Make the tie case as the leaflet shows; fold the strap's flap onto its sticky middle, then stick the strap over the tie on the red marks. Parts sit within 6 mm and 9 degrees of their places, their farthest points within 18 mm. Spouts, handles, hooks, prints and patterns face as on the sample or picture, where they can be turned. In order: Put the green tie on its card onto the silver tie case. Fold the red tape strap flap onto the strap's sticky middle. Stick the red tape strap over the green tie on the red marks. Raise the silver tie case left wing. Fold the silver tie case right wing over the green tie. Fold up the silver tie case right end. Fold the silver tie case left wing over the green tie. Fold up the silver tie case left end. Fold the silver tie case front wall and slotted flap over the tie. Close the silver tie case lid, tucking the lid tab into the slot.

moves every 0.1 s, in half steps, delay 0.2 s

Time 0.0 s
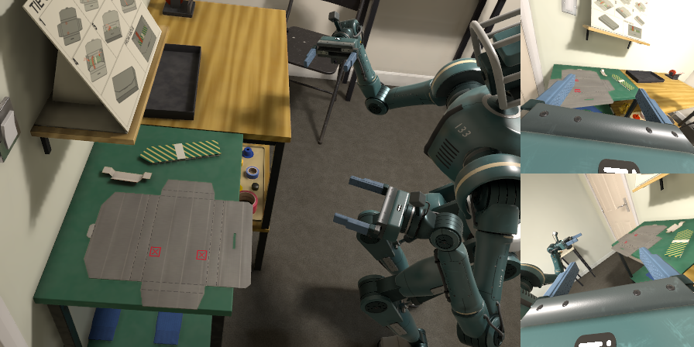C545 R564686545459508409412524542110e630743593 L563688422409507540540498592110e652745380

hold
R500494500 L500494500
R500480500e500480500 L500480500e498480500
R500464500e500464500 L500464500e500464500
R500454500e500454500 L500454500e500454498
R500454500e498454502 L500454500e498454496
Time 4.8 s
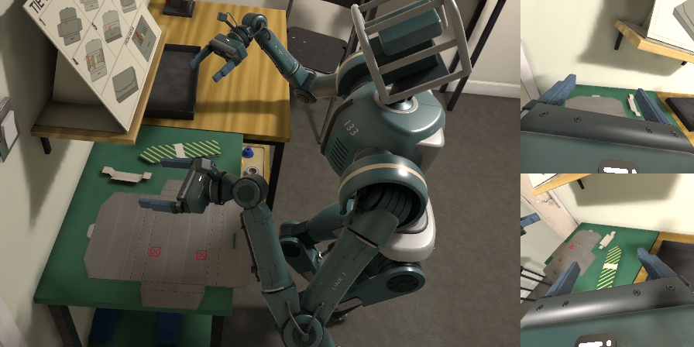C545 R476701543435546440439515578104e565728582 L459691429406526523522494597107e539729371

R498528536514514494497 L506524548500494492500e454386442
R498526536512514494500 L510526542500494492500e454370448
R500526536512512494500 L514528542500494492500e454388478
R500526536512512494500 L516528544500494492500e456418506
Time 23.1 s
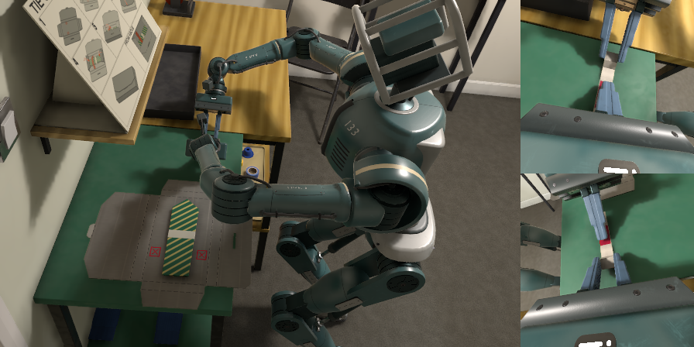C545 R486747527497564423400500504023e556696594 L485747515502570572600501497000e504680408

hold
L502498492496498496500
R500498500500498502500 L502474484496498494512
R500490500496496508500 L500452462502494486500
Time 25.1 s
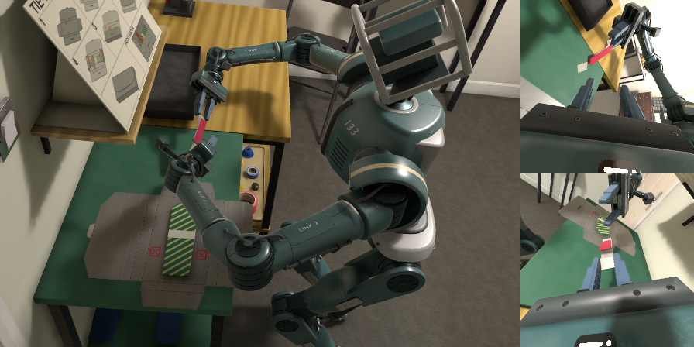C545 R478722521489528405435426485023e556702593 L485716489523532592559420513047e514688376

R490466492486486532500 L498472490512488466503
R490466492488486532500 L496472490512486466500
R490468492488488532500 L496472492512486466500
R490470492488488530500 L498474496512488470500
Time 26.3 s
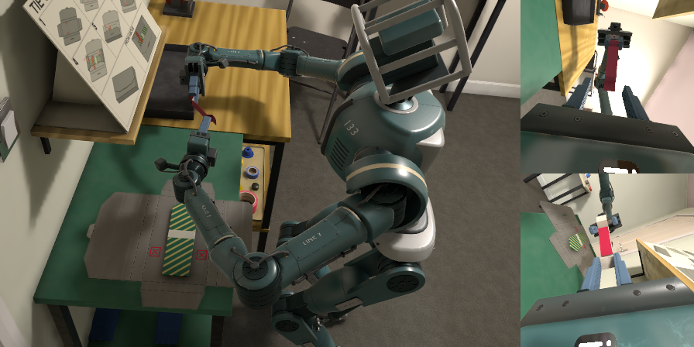C545 R473704517506502400491400498023e544708581 L485702491512501599502400501054e517695373

R498496500498498506500 L502500530502498496500
R500498500 L500500522
Re498506496 L500500514502500498497
hold
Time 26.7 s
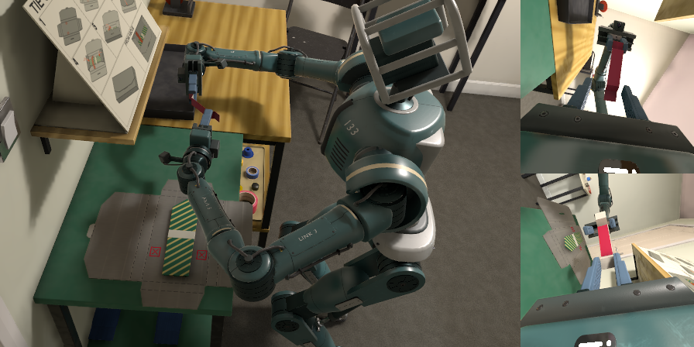C545 R472703517508500400496400500023e543708580 L485702498510500600498400500054e515696377

L500500502
hold
hold
hold
L502494502500498500492
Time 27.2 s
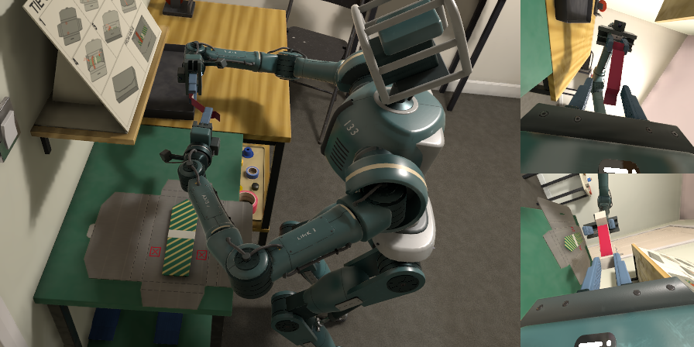C545 R472703517508500400496400500023e543709580 L485702499510499599498400499051e514697378

L504488504500498500483
L504486506500498500500
L502488504
L502492502500498500500
hold
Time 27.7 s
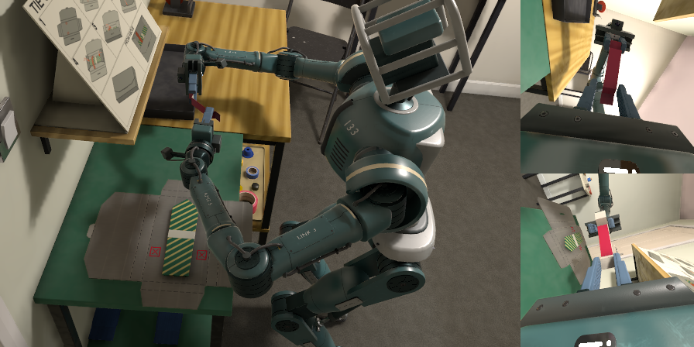C545 R472703517508500400496400500023e543709580 L486700500509499600498400499034e514696378

L500500500
L500500500500500500484
hold
L500500500
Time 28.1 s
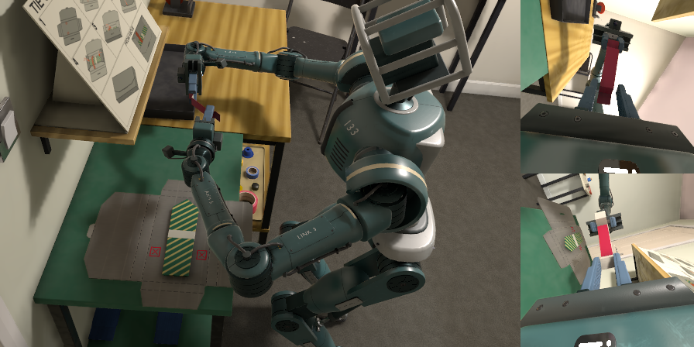C545 R472703517508500400496400500023e543709580 L486699500508499600498400499034e514695378

hold
hold
hold
R500500500500500500510
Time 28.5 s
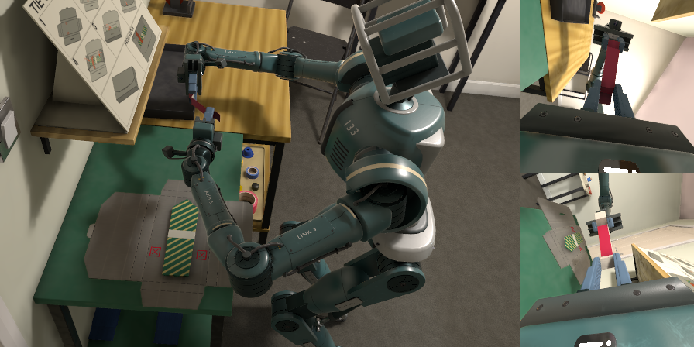C545 R472703517508500400496400500023e543709580 L486699500508499600497400499023e514695378

R500500500500500500509
hold
hold
R498500502500500500514 L500504492496500502500
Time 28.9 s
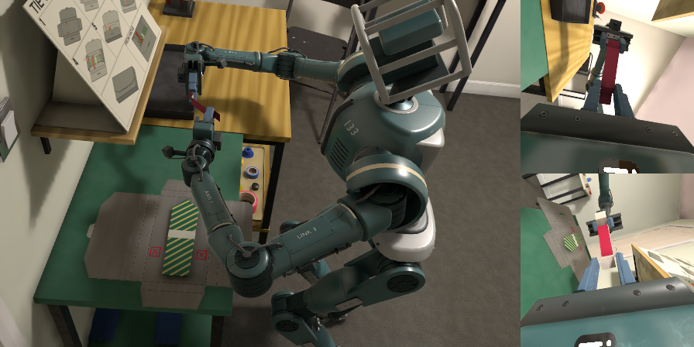C545 R472703517508500400496400500032e543709580 L486699500508499600498400499023e514695378

R498500504502502498500 L502512480490502506500
R498502516506504492521 L502520460482504514500
R496504534510510482500 L504528442476506520500
R494506532514514474509 L503530432472508522500
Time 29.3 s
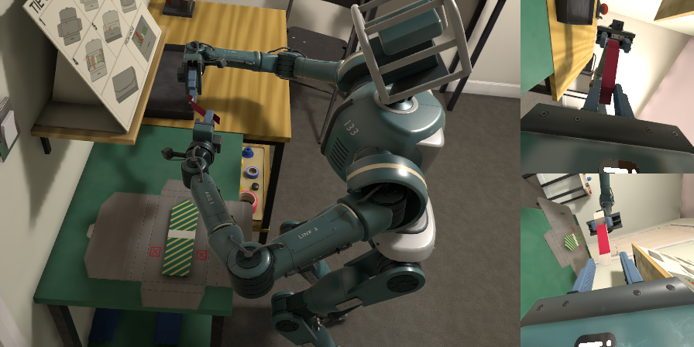C545 R472703518506502400494400498053e543708581 L487702496509506599503400506023e515691374

R496512508516516472500 L505532430470508522500e522440462
R496516480518516470504 L503534428468508522500
R498522460518516470500 L503534428468508524500
R500522450516518470504 L503534428470508524500
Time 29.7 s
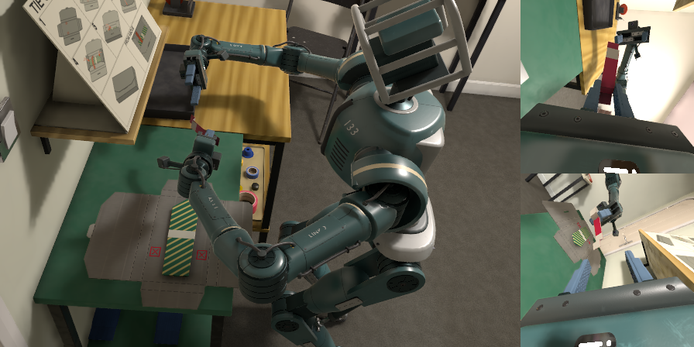C545 R471706520497513401473404489066e547705586 L487708481511529595520406526023e520679366

R500524448516518470500 L501532428470508522500
R500524446518516470504 L501532430470506522500
R502524446518516470500 L501532432470504522500
R502524448518516470504 L502530436472500520500
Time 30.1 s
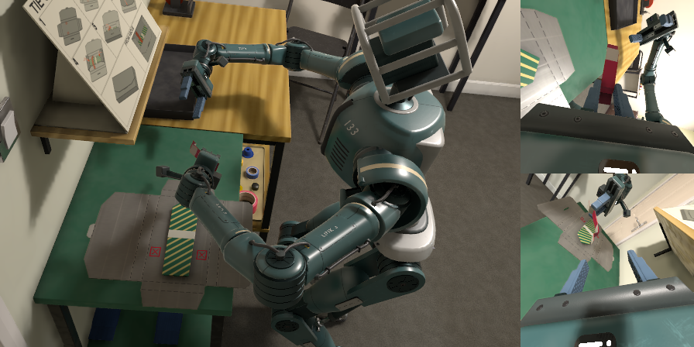C545 R471711509489527404451415482074e548703587 L488715466509551586537419544023e527672359

R502524448518518470500 L500528440472498520500
R502524448518518470504 L498526446472496520500e526466486
R502524448516516470500 L496524450474492518500e524466490
R504524448516516470504 L496522456474488518500e524480486
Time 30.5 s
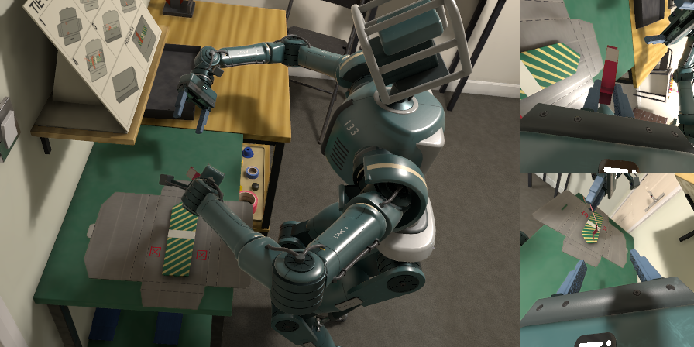C545 R471715499485540410433428479082e545700586 L488721454500566575547434558023e532668355

R504524448518518470500 L498522460476486518500e522492486
R504524448518518470504 L496520464478484518500e518494490
R504524448518516470500 L494520468478480516500e514496492
R504524450518516470504 L494518474478476516500e508502494
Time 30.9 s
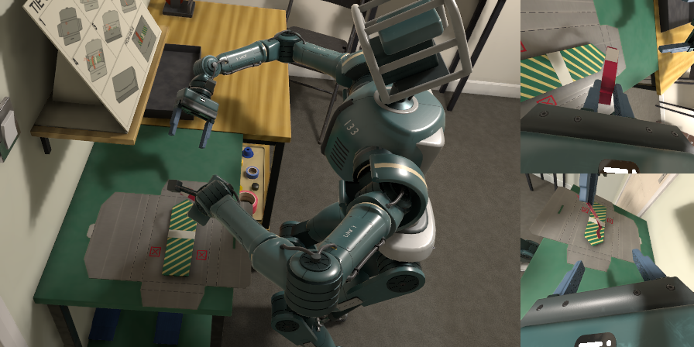C545 R472721487485556419415450481090e537692581 L487727444482578559548455575023e538663352

R504522450518518468500 L494516476480474516500e502512496
R506522450516518468504 L494514480482472516500e498520494
R506522448516518470500 L494514480482470518500e492524498
R508524450518516470503 L494514480482470518500
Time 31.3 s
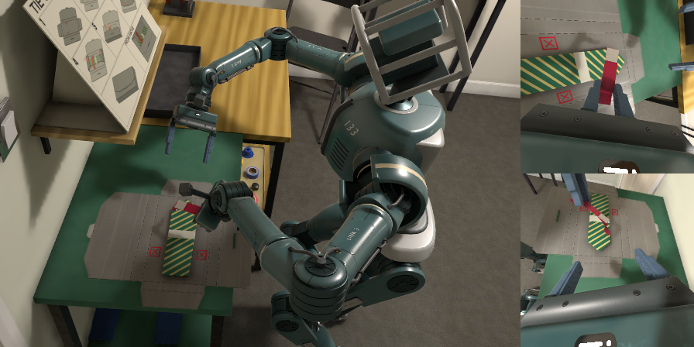C545 R473726476490569428405473487098e529686572 L486730439463583542537472588023e539665351

R506522452518516472500 L492512480484470518500
R506520458514514476500 L494512482484470516500
R504514466510512480500e478482456 L496512482482470516500
R502508480508508486500 L496508482484472516500
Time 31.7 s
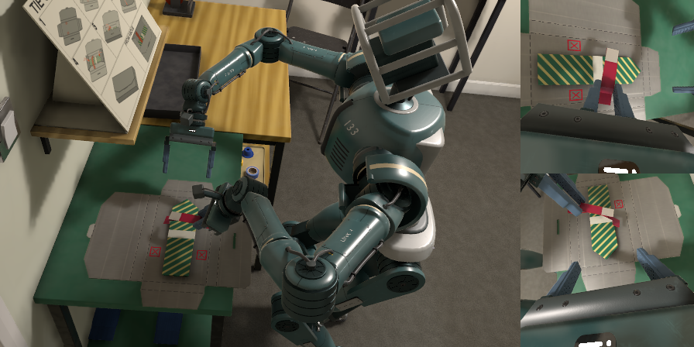C545 R474731466497579438400494497101e522682560 L484733434445581521519487597023e534667353

R502502490 L496508484488476514500
R502502496502500498503 L498506488490482510500
R500502500500500500500 L500504494494490504500
R500500500 L500502498496496502500
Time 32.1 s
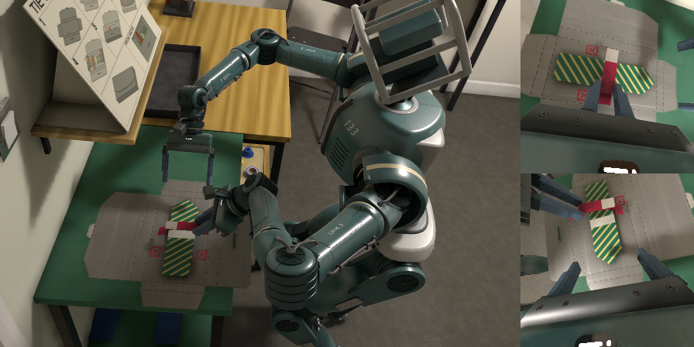C545 R475732463500581441400500500104e520680555 L484735431435576503502498600023e528668359

hold
hold
hold
hold
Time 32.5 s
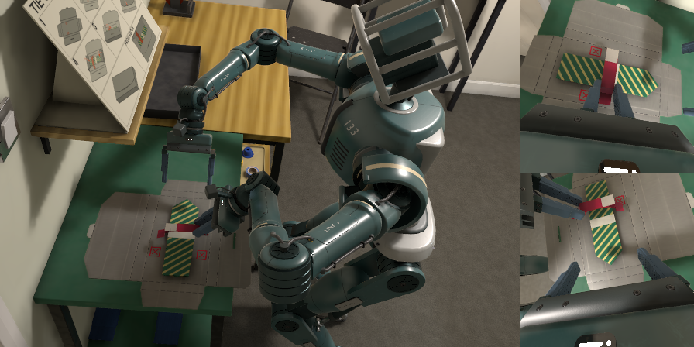C545 R475732463500581441400500500104e520680555 L484735431434575500501500600023e526668360

hold
L494510480500500502500e514502486
L490522460500502504500
L490526456500502504500e538528460
L494526464500502504500e534538468
L498528478
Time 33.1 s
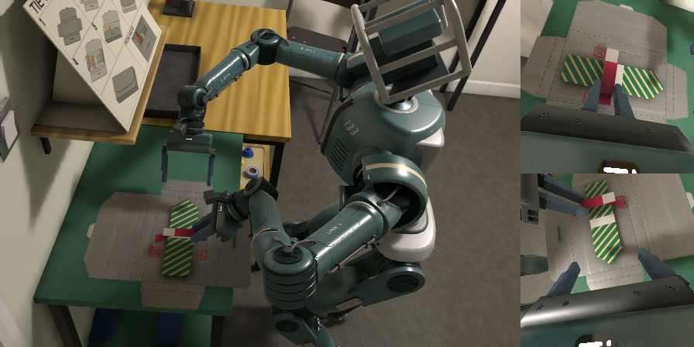C545 R475732463500581441400500500104e520680555 L482738425433574501501500600023e532671355

L506528488
L508524496
L508520500
L506516500
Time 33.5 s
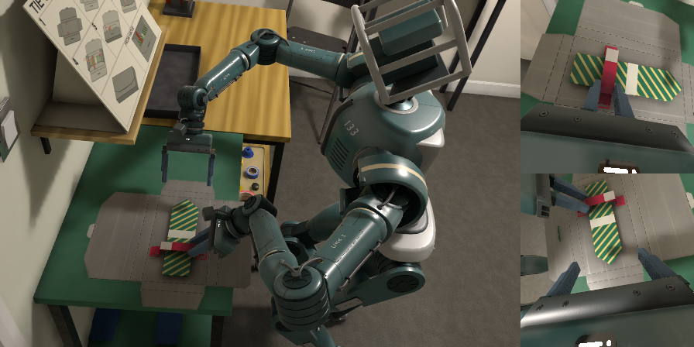C545 R475732463500581441400500500104e520680555 L482744421432573501502500600023e534676352

L504510500
hold
hold
L500500500500500500500
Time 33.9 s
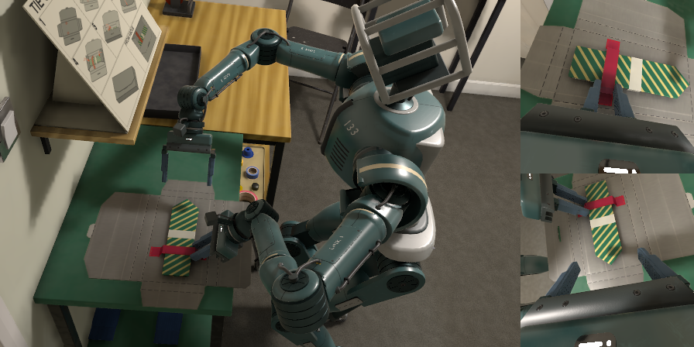C545 R475732463500581441400500500104e520680555 L483746421431573501502500600023e534677352

hold
hold
hold
L500500500500500500510
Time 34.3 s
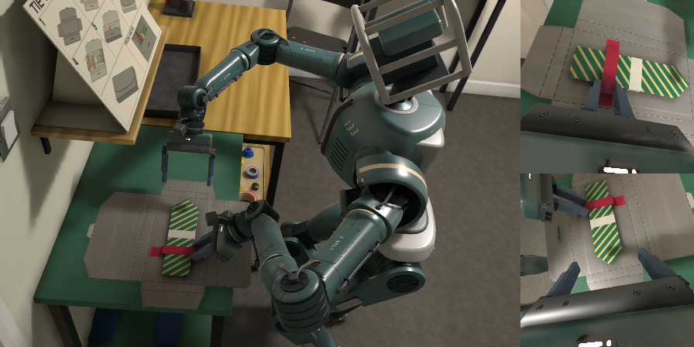C545 R475732463500581441400500500104e520680555 L483746421431573501502500600023e534677352

L500500500500500500509
hold
hold
L500498500500500500513
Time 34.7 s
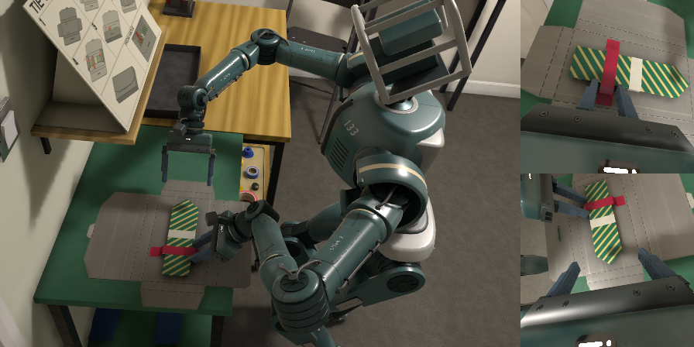C545 R475732463500581441400500500104e520680555 L483746421431573501502500600032e534677352

L500496500500500498500
R500500498 L500488498500500498516
R500502492 L500470492500500498500
R500504474 L496462474500500496508
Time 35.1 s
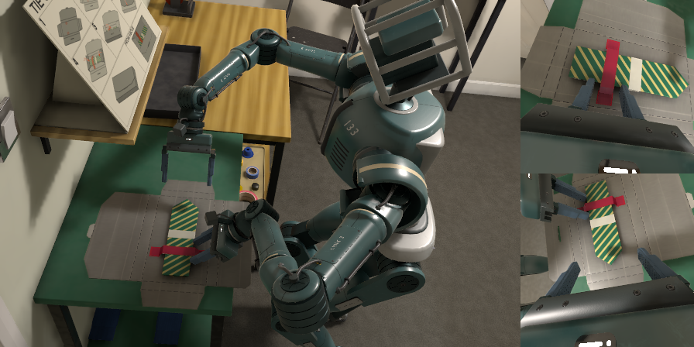C545 R475732463500581441400500500104e520680555 L483745421432573501502500600054e535677352

R500510442 L490474442498498490500
R499516412500500500503 L483488412496498484507
R501520394 L481496394496498482500
R501520390 L481500390498498482507
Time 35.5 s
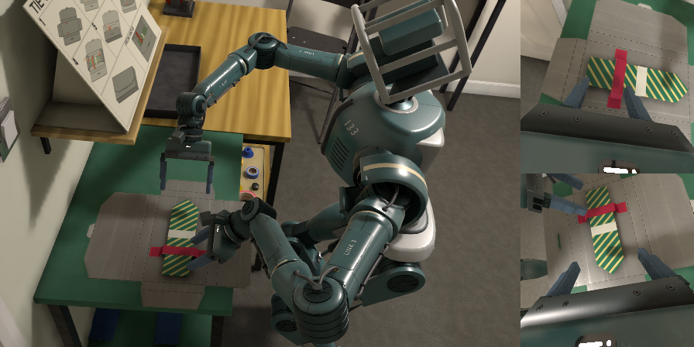C545 R475734452500581441400500500107e517681546 L481739410437578500501501600069e546675345

R499518390 L481500390496498480500
R499520398 L481500388496498480507
R499528412 L481502388496498480500
R500536436 L483506398496498482504
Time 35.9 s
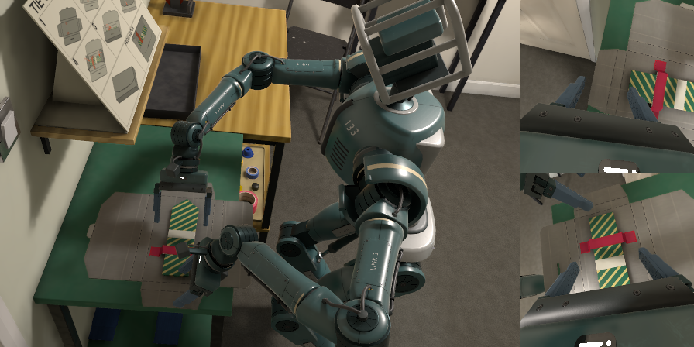C545 R475738429500581441400500500107e515684524 L477739386449586498500503600083e561678339

R500544466 L487514420496498486500
R498544488 L494528444496498490500
R498534498 L496538472
R500526498 L498542490
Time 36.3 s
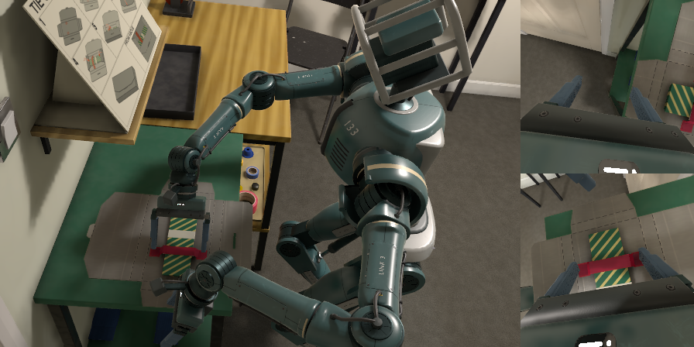C545 R475746420500581441400500500107e517690513 L474742369459591496499505600087e564679338

R500520500500500500500 L500532498
R500524500 L500520500
R500528500
R500530500
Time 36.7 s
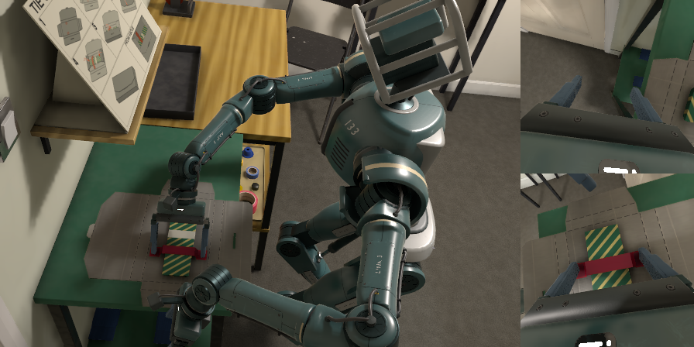C545 R475749420499580440400499500107e517691513 L474748368459591495499505600087e562680339

hold
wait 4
L494504498
L494506496
hold
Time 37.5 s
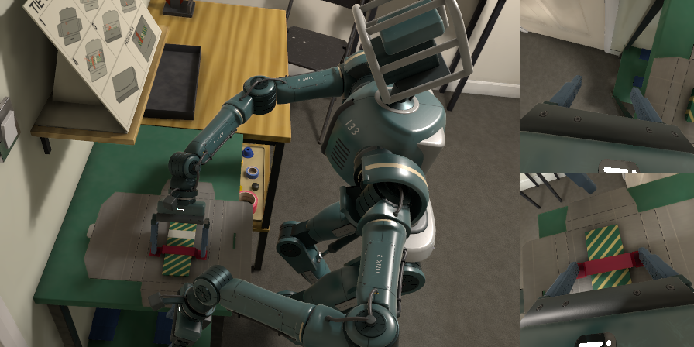C545 R475749420499580440400499500107e517692513 L475749368459591495499505600087e562680339

hold
hold
R500534500 L496500510500502502500
R500538500 L494496520500502506500
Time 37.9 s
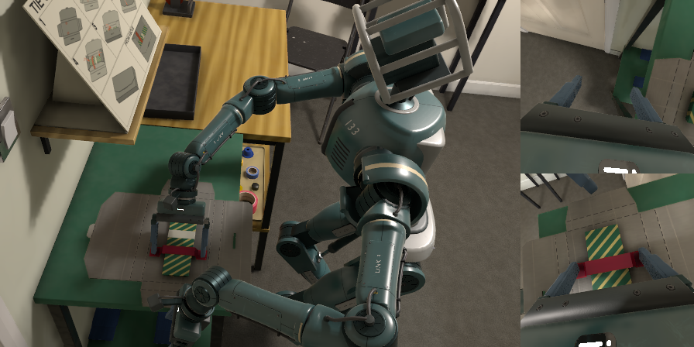C545 R475749420499580440400499500107e517692513 L474749368459591495499505600087e562680339

L494498522500500508500
L496500516502500508500
L496500508
L496496502
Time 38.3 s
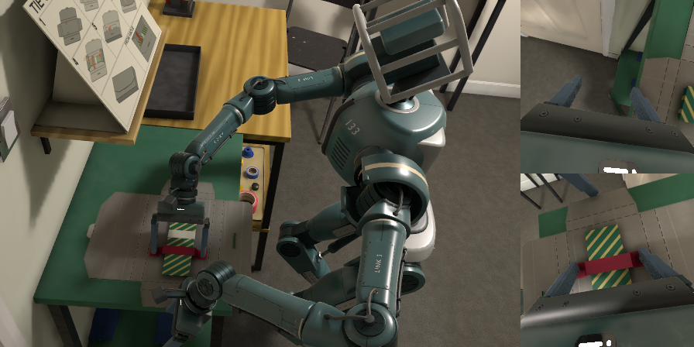C545 R475749420499580439400499500107e517692513 L474748372454589495499505600087e562680339

L496490502500500500500
L496486502
L496482506
L496478508
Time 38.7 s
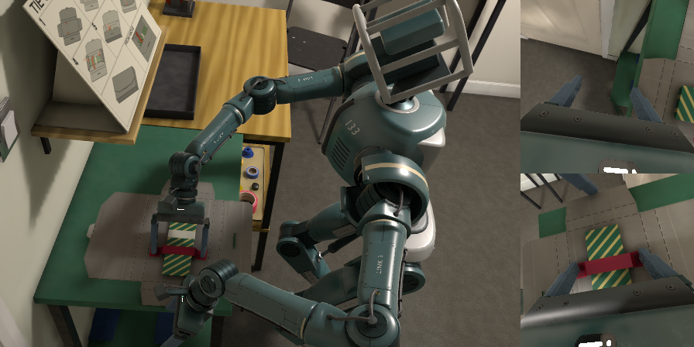C545 R475749420499580439400499500107e517692513 L474746372453588494499506600087e563680339

L496478512
L496482518
L496492526
L494500530
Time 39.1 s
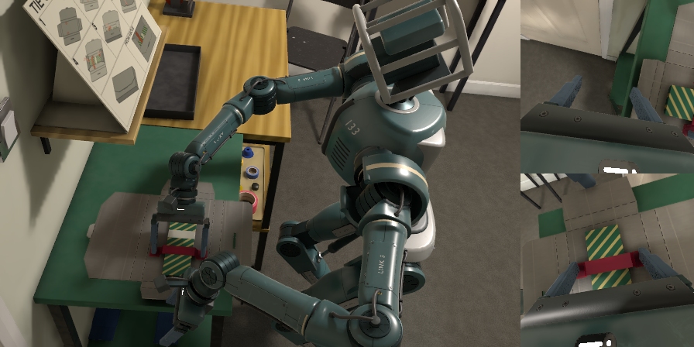C545 R475749420499580439400499500107e517692513 L474741374453588494499506600087e563679339

L494506526502502500500
hold
hold
hold
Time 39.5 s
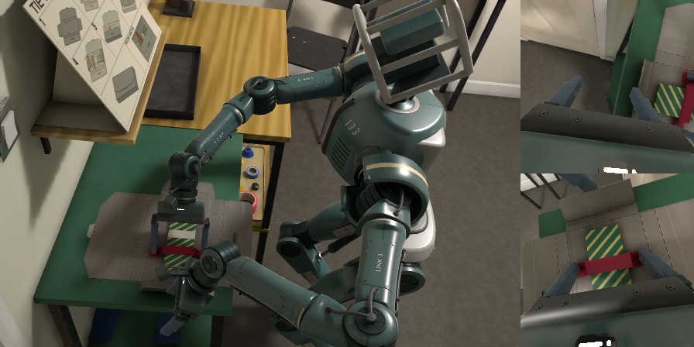C545 R475749420499579439400499500107e517692513 L474740378452588495499505600087e561679339

hold
hold
hold
hold
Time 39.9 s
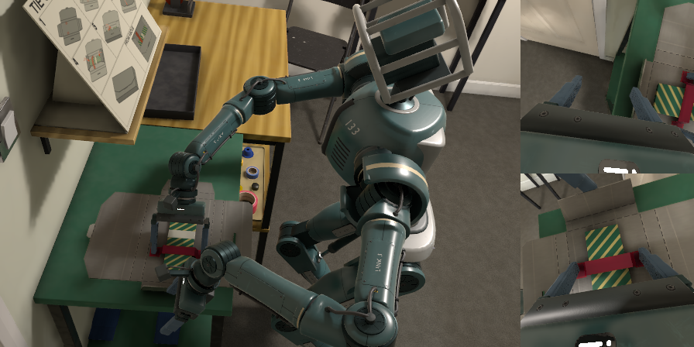C545 R475749420499580439400499500107e517692513 L474740378453588495499505600087e561679339

hold
hold
hold
L498506502
R500540500 L498512514
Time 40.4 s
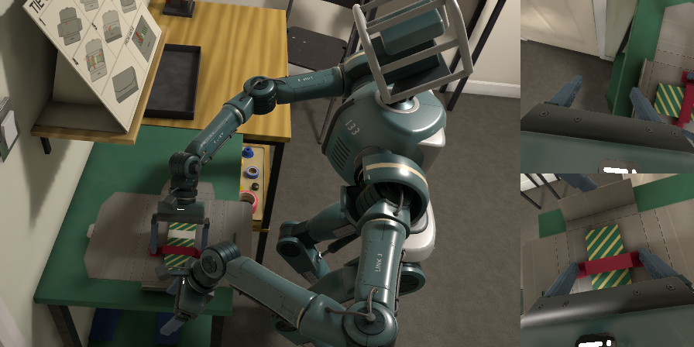C545 R475749420499580439400499500107e517692513 L474740378453588495499505600087e561679339

L496518528502500498500
L496526536506500498500e476490510
L496528536510500500500
L496516538508500498500
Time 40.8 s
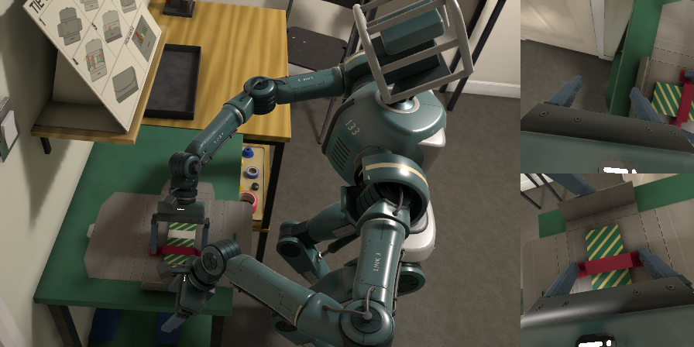C545 R475749420499579439400499500107e517692513 L474741381453588496499505600087e559678340

L496502542504500494500
L500488544500500492500
R500536500 L510486542496500490500
R500512500 L532492534494500490500
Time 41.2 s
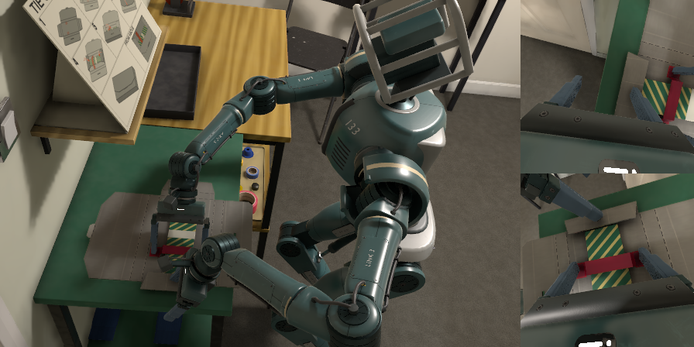C545 R475749420499579439400499500107e517692513 L474743391455589499499500600087e552676342

R500484502506500498500 L550500526494500490500
R502464510506504498500 L546512518496500492500
R504452520504510496497 L532520512
R504470538508520494500 L518530506
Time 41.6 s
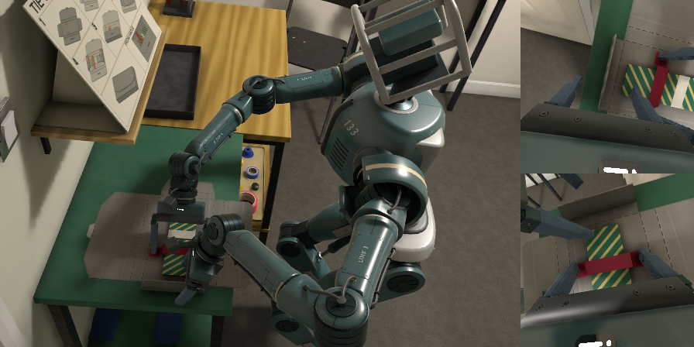C545 R474747420500581441400500501107e517689514 L482742398461592496499504600087e550676343

R504488552512528492495 L506532502500500498500
R506498560512532490500e492454548 L500526500e488498508
R506502564512534488496 L500520500
R506504566514534488500 L500522500
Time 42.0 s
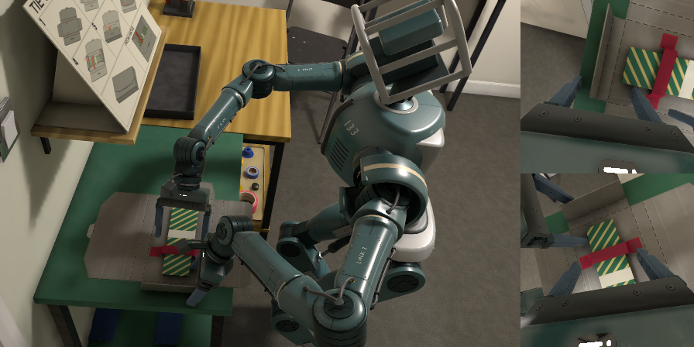C545 R475741429494585447402504517099e515680523 L485747399462592495500505600087e549676343

R506506564514534488495 L500524498
R506506564514534488500
R506504564514534488496
R506504564514534488500
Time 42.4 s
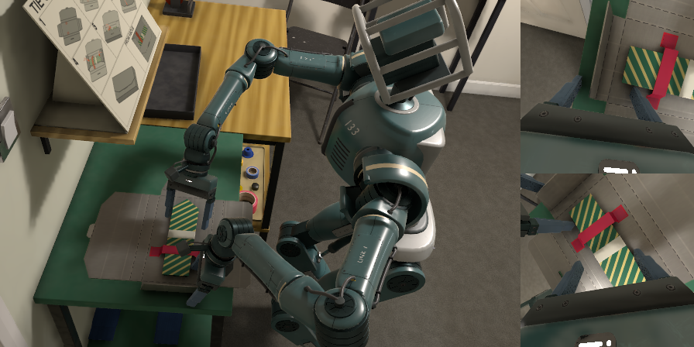C545 R477741443489590458410509542090e516671532 L485747399461592497500503600087e550676343

R506504564514534490495
R504504566514534490500
R506504564514534488496
R506504564514534488500
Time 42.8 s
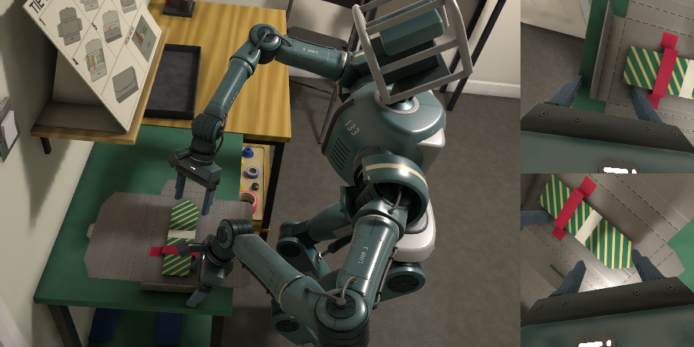C545 R479741455487594468422510562081e517666536 L485747399461592498500502600087e550676343

R508502564514534488495
R508502564514534488500e510472516
R508504564514534488496
R508504564514534490500
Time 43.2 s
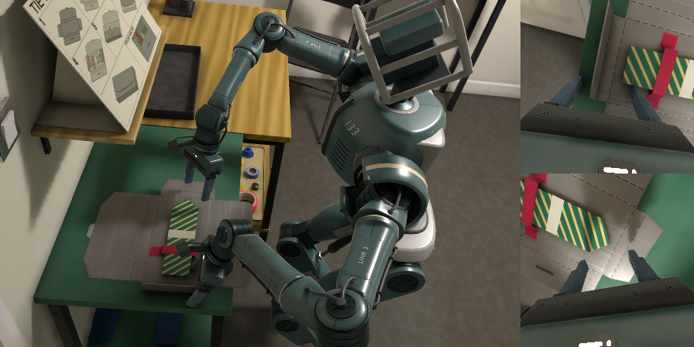C545 R481741469488597481441508580072e519660542 L485747399461592498500502600087e550676343

R508504564514534490495
R508502566514534488500
R508502562514534488497
R508508558512532490500
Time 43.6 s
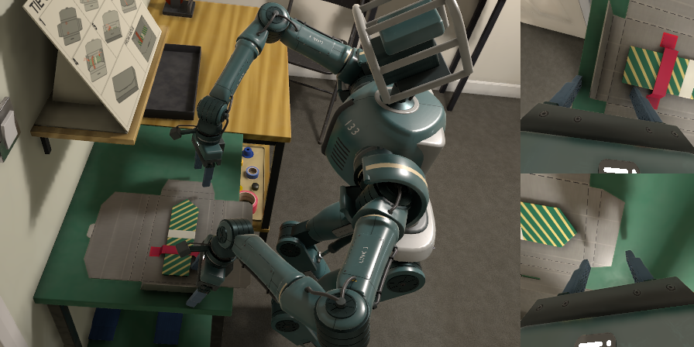C545 R483742484492600495467502594063e522655547 L485747399461592498500502600087e550676343

R506516550512526492500
R502532530508516494500
R500542512
R500540502500502498500
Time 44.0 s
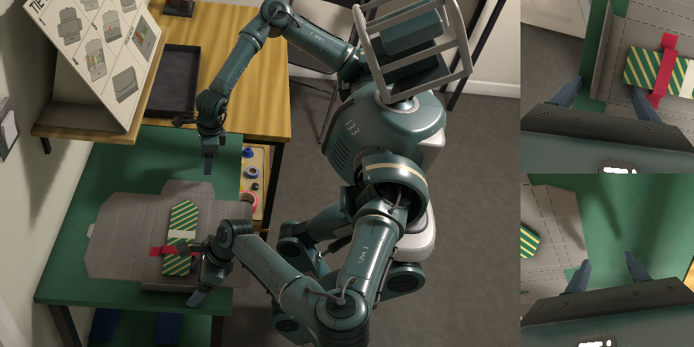C545 R485743495498600504486496599060e523654549 L485747399461592498500502600087e550676343

R498528500
R498518500
R496510500
hold
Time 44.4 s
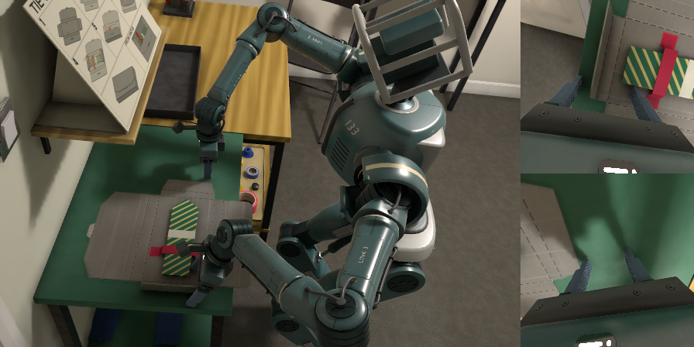C545 R486750497500600505490495599060e521658549 L485747399461592498500502600087e550676343

hold
hold
R498506492 L500526498
R498502484 L500530498
R498502478
